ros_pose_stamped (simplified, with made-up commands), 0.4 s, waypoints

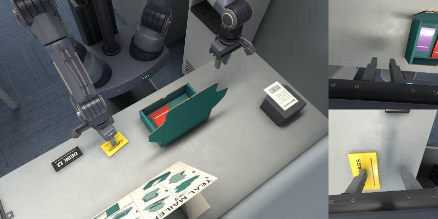R 378 -234 780, 3 0 -100, -98 -18 -3, 70. L 431 251 940, 1 0 -100, 0 -100 0, 26. Base. Camera 814 -271 1689, -40 28 -88, 56 83 1
right_pose: {position: {x: 0.3781, y: -0.2339, z: 0.7796}, orientation: {x: -0.768, y: 0.640, z: -0.010, w: 0.011}}
right_gripper: {position: 0.0704}
left_pose: {position: {x: 0.4310, y: 0.2508, z: 0.9401}, orientation: {x: 1.000, y: 0.001, z: 0.003, w: 0.001}}
left_gripper: {position: 0.0261}
base: {forward: 0.0000, left: 0.0000, turn_left: 0.000}

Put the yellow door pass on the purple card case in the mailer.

right_pose: {position: {x: 0.4136, y: -0.2242, z: 0.8156}, orientation: {x: -0.762, y: 0.648, z: 0.001, w: -0.001}}
right_gripper: {position: 0.0710}
left_pose: {position: {x: 0.4320, y: 0.2509, z: 0.9411}, orientation: {x: 1.000, y: 0.001, z: 0.003, w: 0.001}}
base: {forward: 0.0001, left: 0.0000, turn_left: 0.000}
